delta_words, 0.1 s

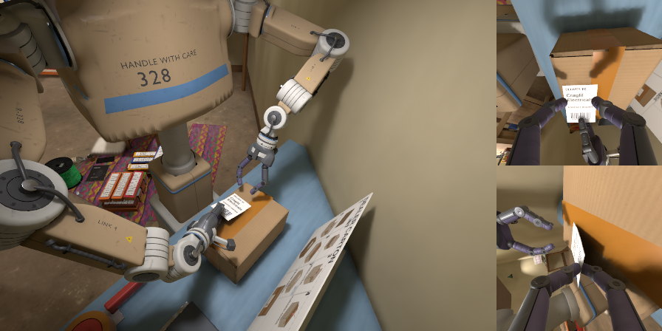R -42 575 378, 28 49 82, -26 87 -43, 0, tips 0 -5 145, 0 6 145. L 34 554 470, -31 88 -35, 75 0 -66, 37, tips 0 27 146, 0 -26 147. Base. Camera 741, 5 70 71, 100 -7 0

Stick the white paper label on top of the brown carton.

R left 2 down 3 near 1 tipnear 3 tipleft 2t500524485i500465475 L left 5 down 6 near 7 tipaway 0 close 1t500500500i500500500 B500500500
